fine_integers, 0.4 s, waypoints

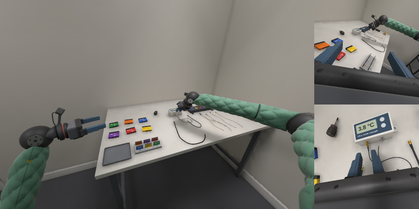R 899 -392 97, 62 17 -77, 10 -99 -14, 22. L 644 150 227, 44 -90 -8, -88 -44 14, 110. Camera 150 -23 520, 89 -21 -41, -23 -97 0
89888,-39236,9715,-28079,-798,-9861,2247,64398,14994,22686,16463,-8747,13858,11000

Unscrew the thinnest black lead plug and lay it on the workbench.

91736,-40517,7119,-24401,908,-7295,2247,64390,14985,22690,16450,-8746,13869,11000
